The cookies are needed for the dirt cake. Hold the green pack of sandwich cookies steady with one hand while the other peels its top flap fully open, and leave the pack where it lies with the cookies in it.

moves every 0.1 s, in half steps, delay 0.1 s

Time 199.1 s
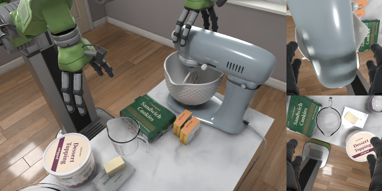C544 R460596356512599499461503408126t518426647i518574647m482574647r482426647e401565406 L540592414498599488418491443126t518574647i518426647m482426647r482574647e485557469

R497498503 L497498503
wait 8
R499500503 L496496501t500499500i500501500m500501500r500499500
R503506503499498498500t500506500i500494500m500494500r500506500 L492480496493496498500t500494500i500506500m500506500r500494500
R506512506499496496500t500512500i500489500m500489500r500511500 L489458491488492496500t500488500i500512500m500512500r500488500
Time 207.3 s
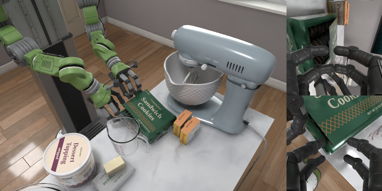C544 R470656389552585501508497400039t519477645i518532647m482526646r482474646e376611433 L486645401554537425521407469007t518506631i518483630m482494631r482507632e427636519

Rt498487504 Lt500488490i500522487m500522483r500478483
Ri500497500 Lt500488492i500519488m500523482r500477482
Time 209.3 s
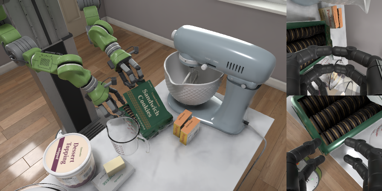C544 R468655391552586501508497400040t519470647i518526647m482526646r482474646e373611435 L489630398555551434525415454000t518503629i518490629m482494631r482506631e433631502

Rt499497501 L553458438518498511500t500501500i500499499m500500499r500500499
L551466432511498509500t500507501i500494500m500494500r500506499
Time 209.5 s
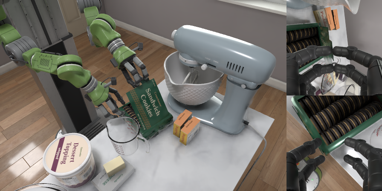C544 R468656391552585502508497400040t519471647i518526647m482526646r482474646e373611435 L495623391554559440527420446000t518504629i518488629m482493631r482507631e438626490

Rt498498501 L545476426t500515502i500488501m500486500r500512499
Rt498499501 L537486422500498500500t500510502i500494502m500491501r500506500
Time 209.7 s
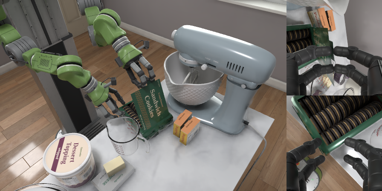C544 R468656391552585502508497400040t519471647i518526647m482526646r482474646e373611435 L500619384552564443530424442004t518506629i518487629m482492630r482508631e443620480

L534488421494498496500t500509500i500492501m500491500r500508500
Rt499500501 L532496420489496493500t500503500m500497501
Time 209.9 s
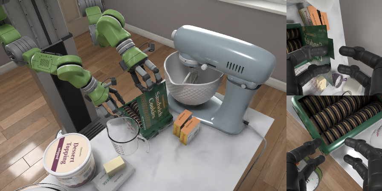C544 R468656391552585502509497400040t519471647i518526647m482526646r482474646e373611435 L504618376553564444531425442021t518516631i518480630m482484630r482515630e446616472

Rt499501501 L531508422483494493500t500505500i500492500m500494500r500507500
L529520423480492496500i500496500m500496500
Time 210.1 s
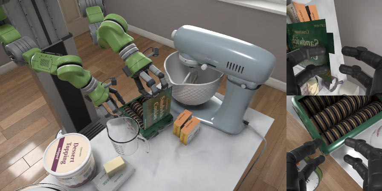C544 R468656391552585502509497400039t519471647i518526647m482526646r482474646e373611435 L508617367555562443530422444027t518519630i518477630m482481630r482518630e448613467

Rt498502501 L527534425474490498500t500503500i500499500
Rt498502501 L528546433475490500500i500502500
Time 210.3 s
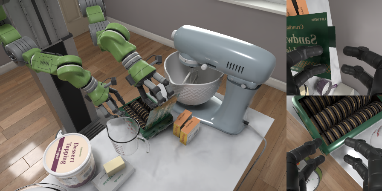C544 R468656391552585502509497400039t519471647i518526647m482526646r482474646e373611435 L510618361557558442530420449031t518521630i518474630m482479631r482521630e449610463

Rt498502501 L528560446480492503500i500504500r500501500
Rt498503500 L526562459487494504500
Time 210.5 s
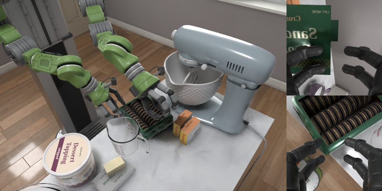C544 R468656392552585502509497400039t519472647i518526647m482526646r482474646e373611435 L514624352560553439533415459033t518523630i518474630m482477630r482522630e450609459

L519558475
L512546485
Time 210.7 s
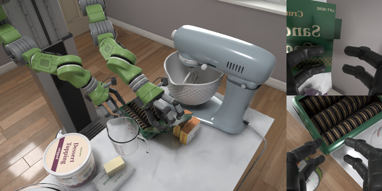C544 R468656392552585503509497400038t518472647i518526647m482526646r482474646e373611435 L517630347560551439535414463031t518523630i518476630m482477630r482523630e451607457

Rt499504500 L506534492
L503520495
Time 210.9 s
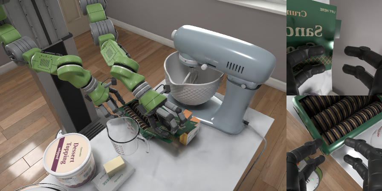C544 R468656392552585503509498400038t518472647i518526647m482526646r482474646e373611435 L519635346560551438536414464031t518523630i518477630m482477630r482523630e452606455

hold
Rt499504500 Lm500499501
